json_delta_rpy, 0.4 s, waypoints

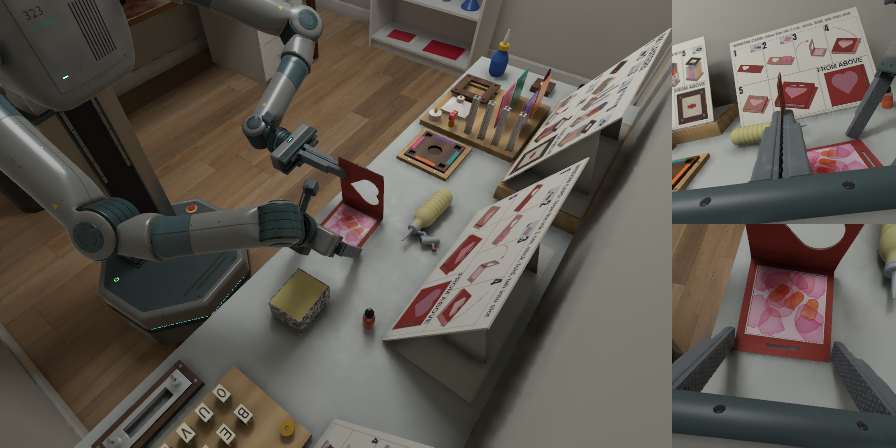R 743 26 18, 5 58 -81, 100 -8 0, 118. L 700 144 118, 100 -8 -1, -8 -99 -10, 1. Base. Camera 1051 -450 778, -33 53 -78, 86 51 -2

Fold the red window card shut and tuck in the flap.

{"right": {"position": {"x": 14.5, "y": -2.3, "z": -0.1}, "rotation": {"roll": 0.2, "pitch": 0.2, "yaw": -0.3}, "grip": 0.85}, "left": {"position": {"x": 11.4, "y": -30.7, "z": -10.2}, "rotation": {"roll": 19.6, "pitch": -1.8, "yaw": -0.7}, "grip": 0.00}, "base": {"forward": 0.1, "left": 0.0, "turn_left": 0.0}}
